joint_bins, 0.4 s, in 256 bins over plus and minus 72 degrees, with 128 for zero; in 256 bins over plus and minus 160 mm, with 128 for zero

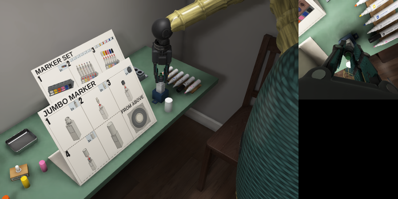R joints 133 77 32 121 -91 -71 -70, 565 -458 125, 0 0 -100, -94 -35 0, 23. Torso joints 690. Camera 249 576 933, 25 -71 -66, -94 -34 0

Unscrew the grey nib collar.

128 128 128 128 128 128 55 1 128
